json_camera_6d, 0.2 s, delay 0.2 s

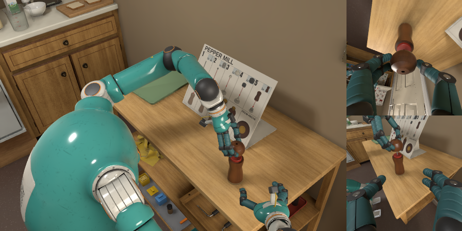R 257 222 960, -3 -30 95, 99 -10 0, 80, tips 0 -49 146, 12 48 147, -12 48 147. L 211 105 1094, 45 79 41, 43 -60 68, 50, tips 0 33 145, 12 -33 146, -12 -34 146. Base. Camera 960, -8 -77 -64
{"right": {"position": [0.257, 0.222, 0.960], "rotation": [-0.098, -0.947, -0.305, 0.995, -0.102, -0.004], "gripper": 0.080, "thumb": [0.000, -0.049, 0.146], "index": [0.012, 0.048, 0.147], "middle": [-0.012, 0.048, 0.147]}, "left": {"position": [0.211, 0.105, 1.094], "rotation": [-0.782, 0.131, 0.609, 0.430, -0.595, 0.679], "gripper": 0.050, "thumb": [0.000, 0.033, 0.145], "index": [0.012, -0.033, 0.146], "middle": [-0.012, -0.034, 0.146]}, "base": [0.000, 0.000, 0.000]}

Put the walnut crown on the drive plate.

{"right": {"position": [0.257, 0.222, 0.960], "rotation": [-0.098, -0.947, -0.305, 0.995, -0.102, -0.004], "gripper": 0.080, "thumb": [0.000, -0.049, 0.145], "index": [0.012, 0.048, 0.147], "middle": [-0.012, 0.048, 0.147]}, "left": {"position": [0.212, 0.112, 1.100], "rotation": [-0.782, 0.131, 0.609, 0.429, -0.595, 0.679], "gripper": 0.035, "thumb": [0.000, 0.021, 0.142], "index": [0.012, -0.024, 0.144], "middle": [-0.012, -0.022, 0.144]}, "base": [0.000, 0.000, 0.000]}
